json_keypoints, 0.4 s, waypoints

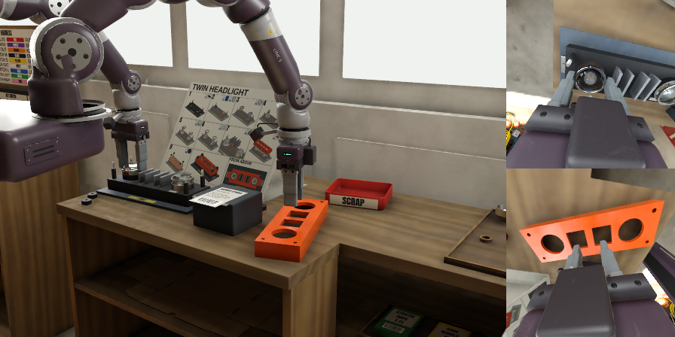R 403 -470 85, 0 0 -100, -100 -9 0, 36. L 527 37 77, 1 -1 -100, -16 -99 0, 58. Base. Camera -673 -852 470, 88 39 -27, 40 -92 -1
{"right": {"points": [402.8, -469.6, 204.9, 431.3, -467.5, 85.0, 375.1, -472.4, 84.8]}, "left": {"points": [526.2, 37.4, 196.5, 521.2, -1.9, 76.7, 533.4, 75.2, 76.4]}, "base": [0.0, 0.0, 0.000]}

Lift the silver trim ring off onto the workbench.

{"right": {"points": [402.7, -469.6, 205.0, 431.2, -467.4, 85.1, 375.1, -472.3, 84.9]}, "left": {"points": [524.9, 37.1, 222.0, 520.5, 2.9, 102.2, 531.1, 70.1, 101.9]}}
